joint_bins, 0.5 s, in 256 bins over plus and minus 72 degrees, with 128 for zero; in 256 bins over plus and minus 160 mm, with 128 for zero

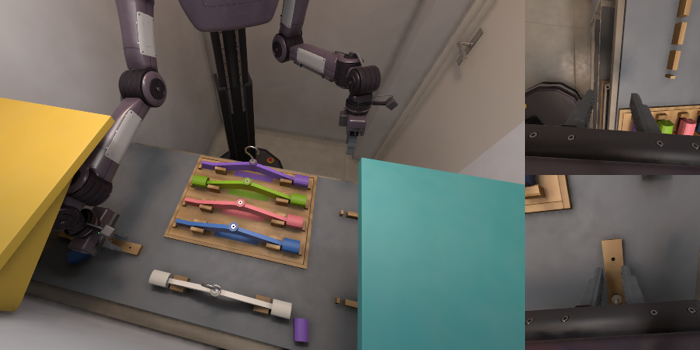R joints 34 9 32 51 29 -85 58, 547 -463 922, 6 13 -99, 88 -47 -1, 24. L joints -7 -8 17 114 -19 -90 63, 452 278 1003, 27 0 -96, 85 -47 24, 48. Torso joints 925. Base. Camera 853 -120 1595, -52 14 -84, 26 96 -1

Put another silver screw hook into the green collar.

129 129 129 126 127 129 128 55 128 128 128 128 128 128 128 111 128 128 128 128
